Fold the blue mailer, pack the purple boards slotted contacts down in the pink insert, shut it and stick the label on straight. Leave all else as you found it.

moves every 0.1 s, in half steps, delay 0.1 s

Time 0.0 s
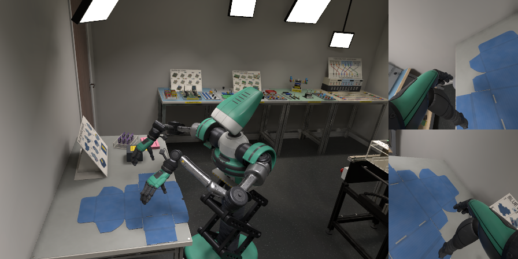C523 R442705603501600500418501443096t515488623i521606624m504606625r487607622l472604602e480688694 L467699517500600500582500557096t515512623i521394624m504394625r487393622l472396602e559689504

hold
B501500495
B504500483
R500500500 B507499466
B511498450
B513498438
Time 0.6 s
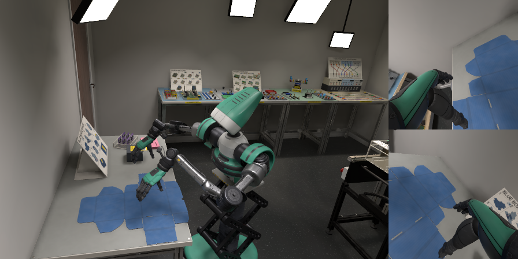C523 R441704611500600501414501449096t515488623i521606624m504606625r487607622l472604602e482688698 L460699524499600500586500552096t515512623i521394624m504394625r487393622l472396602e553689505

B515498430
B515498428
B514498432
B512498440
B510498453
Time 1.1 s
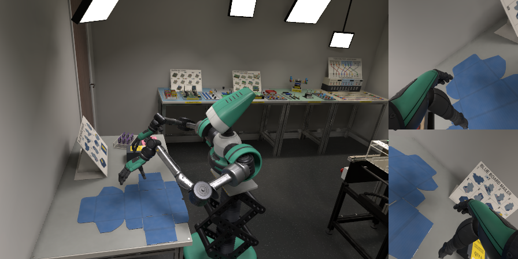C523 R436705644501600500404501472096t515488623i521606624m504606625r487607622l472604602e501688719 L433699555500600500596500528096t515512623i521394624m504394625r487393622l472396602e516689513

B507499469
B503500486
L503498497
hold
hold
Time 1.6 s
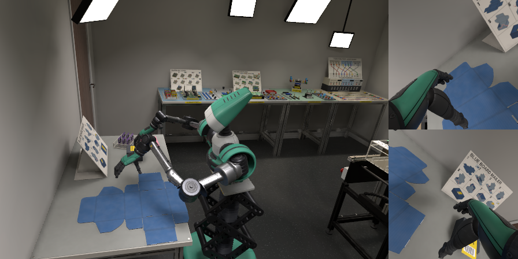C523 R437705651501600500402501478096t515488623i521606624m504606625r487607622l472604602e505688722 L428699562500600500597500523096t515512623i521394624m504394625r487393622l472396602e509689516

hold
hold
hold
hold
hold
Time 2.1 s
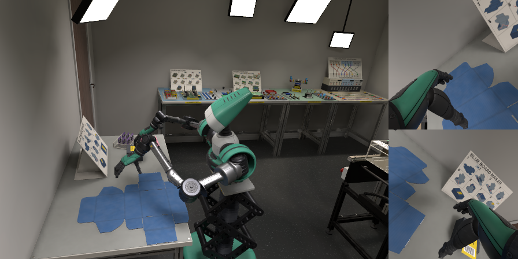C523 R437705652501600500402501478096t515488623i521606624m504606625r487607622l472604602e505688722 L428699562500600500597500523096t515512623i521394624m504394625r487393622l472396602e509689516

R501500496498500499500
R505502486491498498500
R511504472484498494500e502498501
R517504456477498490500e501496502
R522502442468498488500e501498502
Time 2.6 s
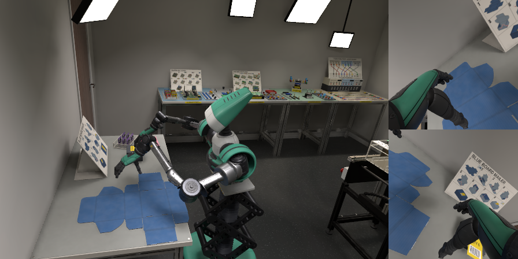C523 R438705647504600493403502477096t515488623i521606624m504606625r487607622l472604602e506688722 L428699562500600500597500523096t515512623i521394624m504394625r487393622l472396602e509689516

R529502430458498482500e503500503
R539496419448500476500e508500506
R545486412440502468500e508498506
R552476408433504460500e508498506
R554462407427510451500e508498506
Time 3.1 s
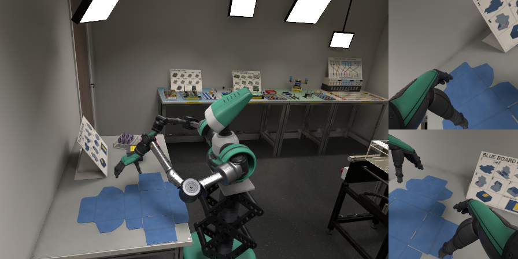C523 R448704626523585453404511474096t515488623i521606624m504606625r487607622l472604602e506688723 L428699562500600500597500523096t515512623i521394624m504394625r487393622l472396602e509689516

R553446411423514442500e507496504
R545430420419518430500e505496505
R532416432416522419500e505496505
R511406449414528409500e508498506
R488402470413532399500e507498504
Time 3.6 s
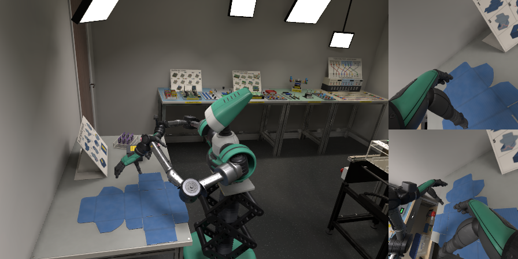C523 R460685604542515410417546469096t515488623i521606624m504606625r487607622l472604602e507687724 L428699562500600500597500523096t515512623i521394624m504394625r487393622l472396602e509689516

R462410489413534389500e505500503
R436422509413536382500e499502498
R415440523413536376500e495506495
R403464532414532372500
R402488534413530368500
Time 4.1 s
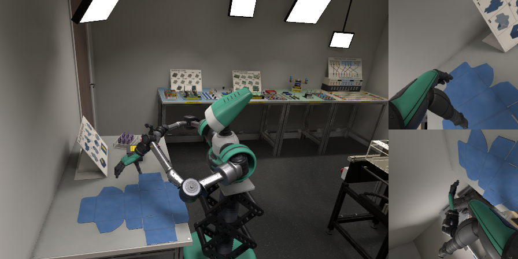C523 R444662605480432429469573438096t515488623i521606624m504606625r487607622l472604602e507688724 L428699562500600500597500523096t515512623i521394624m504394625r487393622l472396602e509689516

R409512530415526367500
R424534518416522369500
R443552503419518373500e465514470
R467566484423516373500e459510463
R489572468430514378500e456504460
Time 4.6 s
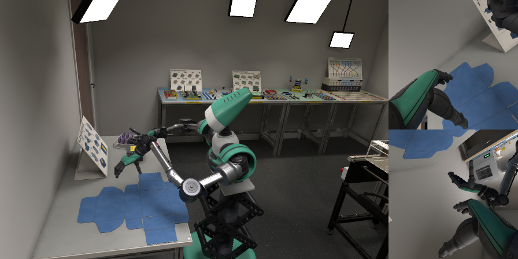C523 R421670611405473484512517402096t515488623i521606624m504606625r487607622l472604602e501691718 L428699562500600500597500523096t515512623i521394624m504394625r487393622l472396602e509689516

R515578455440514381500e458504457
R537574451449514387500e460500457
R555568448457514393500e464500458
R568562451468516401500e465498460
R577552455478516411500e467490461
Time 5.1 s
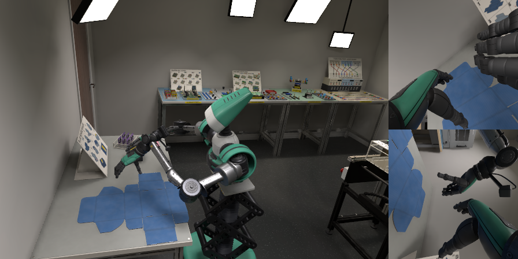C523 R429692600423562489487467406096t515488623i521606624m504606625r487607622l472604602e490692708 L428699562500600500597500523096t515512623i521394624m504394625r487393622l472396602e509689516

R580546460487514419500e472492464
R578534467491514428500e477492467
R574528476496512439500e480492470
R568520482501510448500e483492475
R557514489503508458500e486494477
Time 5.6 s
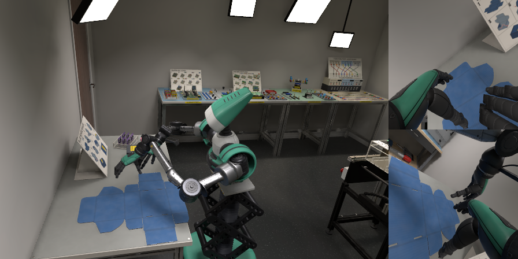C523 R450704592474596489456478413096t515488623i521606624m504606625r487607622l472604602e484690699 L428699562500600500597500523096t515512623i521394624m504394625r487393622l472396602e509689516

R545508492504508468500e489494482
R534508495504506476500e491496488
R522502496503502487500
hold
R502500499499500498500
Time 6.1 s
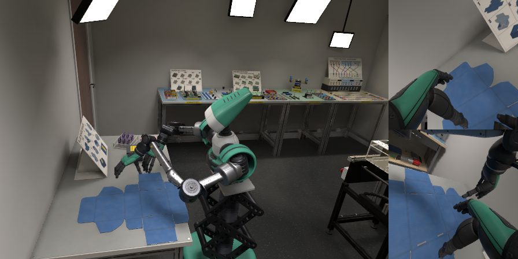C523 R460706590495600493448491415096t515488623i521606624m504606625r487607622l472604602e481689695 L428699562500600500597500523096t515512623i521394624m504394625r487393622l472396602e509689516

hold
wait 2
Li499500500m500504500
Li498500500m500524497r500516501l500505502
Li496500500m501551480r500544493l502529507
Li495500500m502555456r502562465l506558491
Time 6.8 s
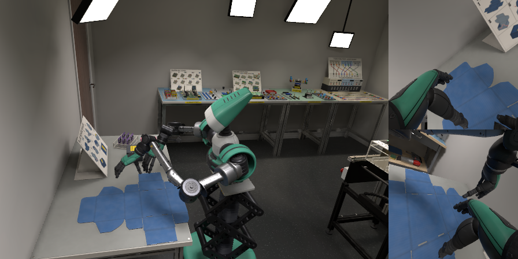C523 R460706590496600492448491415096t515488623i521606624m504606625r487607622l472604602e481689695 L428699562500600500597500523096t515512623i520394624m504402625r488397622l472397603e509689516

Lm502534457r503548448l507558463
Lm501512473r502520457l505533455
Lr501503481l501507467
Lm500501495l500500489
Lr500500498l501500498
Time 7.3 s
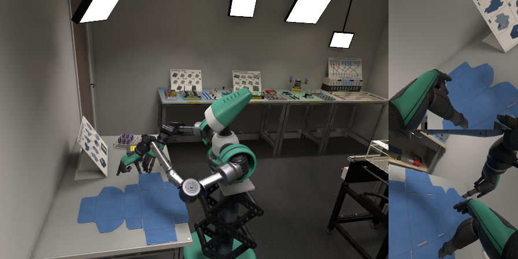C523 R460706590496600492448491415096t515488623i521606624m504606625r487607622l472604602e481689695 L428699562500600500597500523071t515512623i515396624m506456578r490459571l479461565e509689516

Ri499500500m500496500 Lr500500496l500500498
Ri498500500m500476497r500484501l500495502 Lr500500498l500500498
Ri496500500m501449480r500456492l502471507 Lr500500498
Ri495500500m502445456r502438465l506442491 Ll500500499
Rm502466457r503452448l507442463
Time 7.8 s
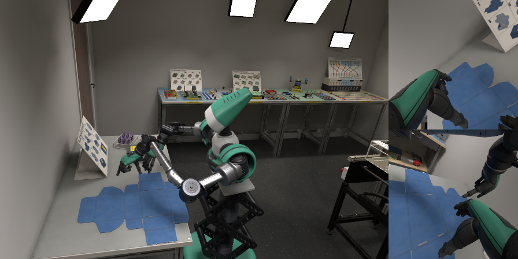C523 R460706590496600492448491415089t515488623i519606624m504579621r487587622l472595606e481689695 L428699562500600500597500523071t515512623i515396624m506456575r490460568l479461560e509689516

Rm501488473r502478458l505467455 Lr500500499
Rr501497480l501493467
Rm500499495r500500495l500500489
R502502499r500500498l501500498 Lt500498501i500502501
R500536485504498499500r500501497l500500498 L501510487500512500500t500493501i500507501
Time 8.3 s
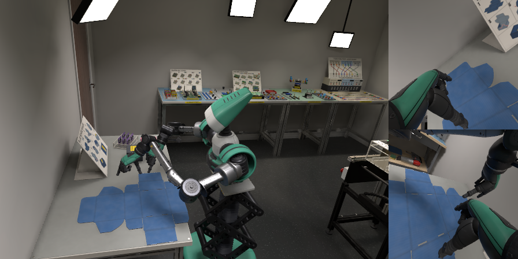C523 R460706590496600492448491415071t515488623i515604624m506544577r490540570l479539562e481689695 L428699562500600500597500523071t515512623i515396624m506456575r490460566l478461560e509689516

R498582469507494496500r500501497 L501524471501528502500t500488501i500512501
R497612457507490496500r500500498l500500498 L499536459502538501500t500486501i500512497
R497620457507490496500r500500499 L501536456502540501500i500511492
R500618467508492498500 L502536460501538502500i500511485
R501612479506494498500e509538481 L502536462501538504500t500499497i500508487
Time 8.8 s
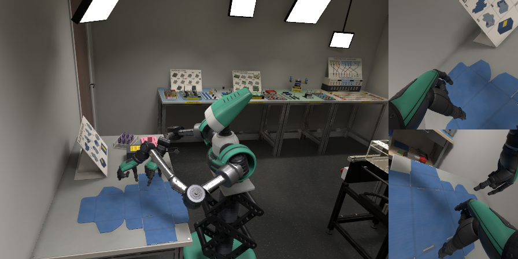C523 R460726583499600497453497412071t515488623i515604624m506544575r490540566l479539560e481697689 L428705556499600501600501500047t515497626i515413622m506456575r490460566l478461560e515693509

R501592489e511530493 L504536462502540501500t500496493i500503492
R499568496e510522499 L504536460502540501500t500490486i500501496
R499540498 L506536459502538501500t501489490i500502500
R501522502 L505536457502538501500t501488500i502510496m500500498r500500498l501499498
R495522505i500503499 L503538456501540502500t499503502i500500499m500500499r500500499l501500500
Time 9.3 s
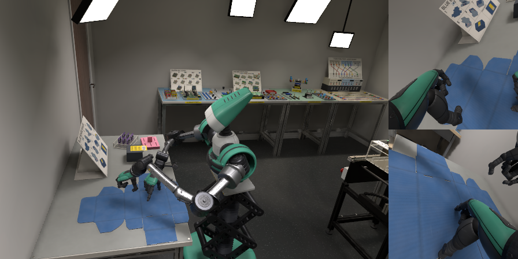C523 R460745580499600499455499410073t515485622i515603625m506544575r490540566l479539560e482704686 L429714546497600502594503466033t516486613i516421609m506456575r490460566l478461560e523698503

R486522508501500498500t501503501i501504499 L501540458501540502500t500501493r500500501
R476520512t501504502 L503538458502538501500m500500501r500500501l500500501
R467522515i500505498 L505536457502538499500
R459522517t496505502 L505536455500540500500
R456520520t491506502 L503538458501540502500
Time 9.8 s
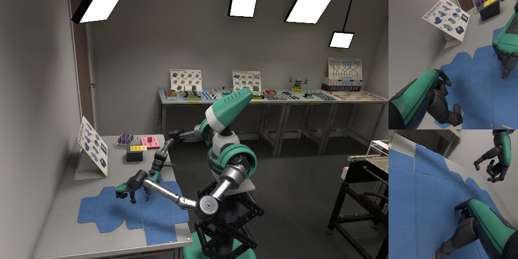C523 R457745581500600499456500410076t523484622i517606624m506544575r490540566l479539560e482703687 L432724534497600504575505434031t516485607i516421608m506456574r490460566l479461560e527700501

R456520522t489508502i497501499 L503538458501540502500
R462520520t488509502 L503538458501538502500
R469518516t488510503i496499500 L505536455501538502500
R475518515t488511503 L507536455501538502500
Rt486512503i496498500 L504526470500528500500
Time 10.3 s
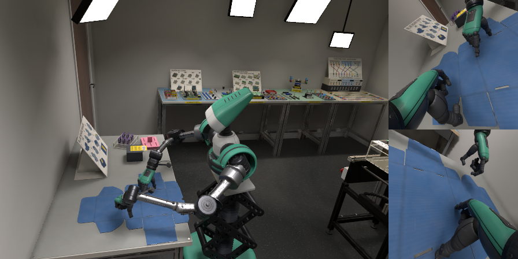C523 R451745583501600500456500410077t521483622i517608623m506544575r490540566l479539560e482702687 L433732524496600506551507414031t516485607i516421608m506456574r490460566l479461560e525701503

R486520510t486513503
Rt485513503i497497501
Rt486513503i497497501
Rt487514503
Rt487514502i498496501
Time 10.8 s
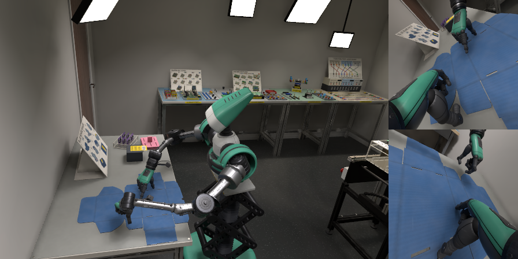C523 R450745583501600500455500411076t517485622i515608623m506544575r490540566l479539560e482702687 L435735520497600506540507409031t516485607i516421608m506456574r490460566l479461560e523700504

Rt488514502i498495501 L494504500
Rt488514502 L490504501
Rt489514503i498494502
Rt489514502 L492504502
Ri498493503
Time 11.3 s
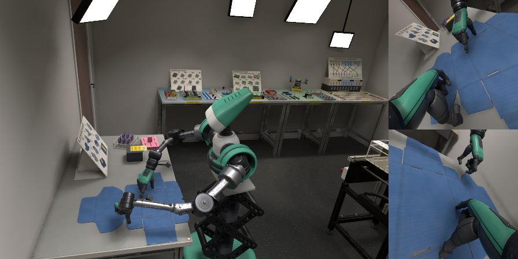C523 R450745583500600500455500411074t514487622i515608622m506544575r490540566l479539560e482702687 L434735520497600506540507409031t516485607i516421608m506456574r490460566l479461560e522700505

R488520509t490515501
Rt490515501i498493502 L496502499
R495504512t493514502 L518510491
R506484515i498494502 L549520481e556516462
R523476517i499495502 L560538478
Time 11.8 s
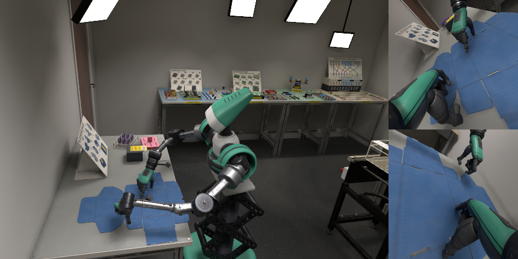C523 R449745584500600500455500411067t506492622i514605624m506544575r490540566l479539560e482702687 L435736520497600506540507409031t516485607i516421608m506456574r490460566l479461560e523700504

R539478515t503500501i501499500 L551550482
R543488513t508490500i502504499 L531552492
R534494512t509488499i502507498 L512544497502500499500
R519498509t508490499 L502530499
L500518500
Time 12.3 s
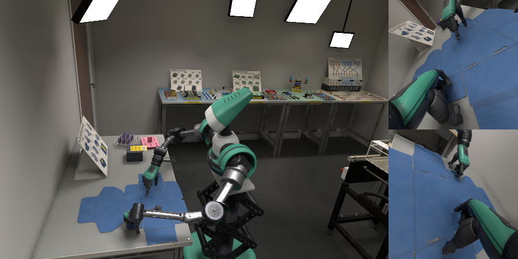C523 R457741588500600500455500411065t510492624i515601625m506544575r490540566l479539560e484701693 L445747516497600506540507409031t516485607i516421608m506456574r490460566l479461560e535705498

R500502500 Lt499500500
hold
Lt499501501
hold
Lt499502501i500501500
R495502497
hold
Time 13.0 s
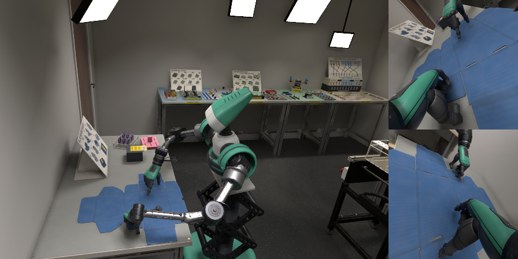C523 R459741588500600500455500411070t515488623i515603625m506544575r490540566l479539560e484701693 L445747516497600506540507409030t516484607i516422608m506456574r490460566l479461560e535705498

R496502499
hold
hold
R498500499
Lt499502501
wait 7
Lt499502501
hold
hold
hold
hold
L498510507507502502500t499503500
L497502513511502503500
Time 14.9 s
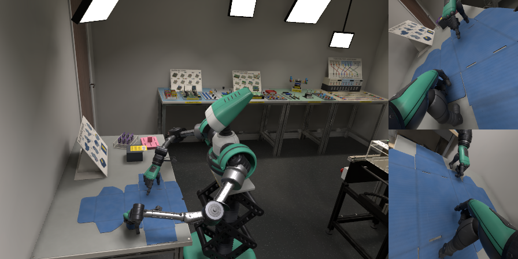C523 R458741588500600500455500411070t515488623i515603625m506544575r490540566l479539560e484701693 L445747516497600506540507409030t516485607i516422608m506456574r490460566l479461560e535705498

L495502520511500503500
L494504524t500501500
L493506527t501500500
L493506529t501499500
L494506531
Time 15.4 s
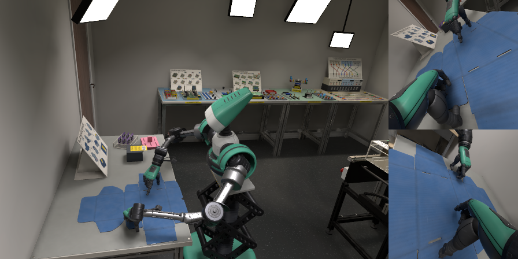C523 R458741588500600500455500411070t515488623i515603625m506544575r490540566l479539560e484701693 L444746521495599511540512409033t515487608i516422608m506456574r490460566l479461560e535707499

L494506531t501498499
L494506531
L493504529
L497504519t501499500
hold
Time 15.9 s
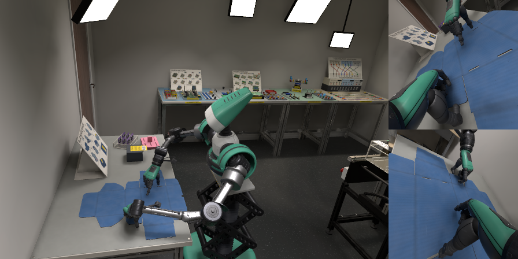C523 R458741588500600500455500411070t515488623i515603625m506544575r490540566l479539560e484701693 L442746528495599511540512409030t516485607i516422608m506456574r490460566l479461560e533708501

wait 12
Lt501500499
hold
hold
Lt501501500
hold
R500502500
R502512501500502500500 L500508500498502499500t501501500
R505524503 L501512496495504497500
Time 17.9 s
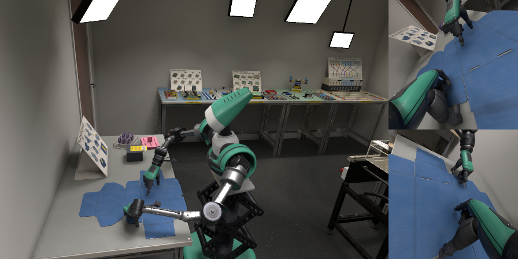C523 R458742588500600500455500411070t515488623i515603625m506544575r490540566l479539560e484701693 L442747528495599510540512409030t516484607i516422608m506456574r490460566l479461560e533708501

R507530504500504500500 L502514493493504496500
R505528505500504500500 L504516491495504495500t500502500
R503522503 L502516491
Rt502500500i500502499 L500514494499500498500t500504500
Ri500503499 Lt500506500
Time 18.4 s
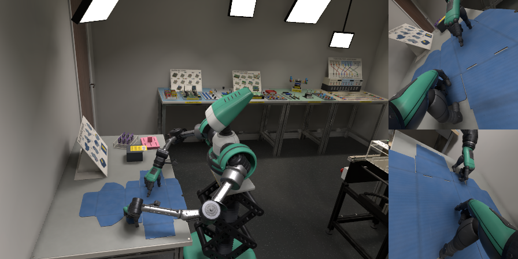C523 R459745589499600500453500412071t513488623i515604624m506544575r490540566l479539560e485703694 L443747527497600507537507407027t517481606i516422607m506456574r490460566l479461560e532707501

R501520502t503500500 Lt500507500
Rt504500500 L500514494i500499500
Lt499508500
Lt499508500
Rt505500500 Lt499509500
hold
Rt506500500 Lt500509500
hold
Rt508501500i501502499
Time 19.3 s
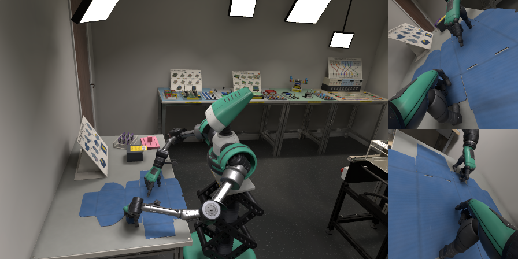C523 R459745589500600500454500411072t513488622i515606624m506544575r490540566l479539560e485703693 L442747527497600506538507408030t516483608i516421607m506456574r490460566l479461560e532707501

Rt509501500 Lt500509499
R500522500t508503501 L500512494
R502524499i501502499 L501506496
Rt508504501 L500504500
R502524501t505504501 L498506507
Rt506504501 L497506511t501502498
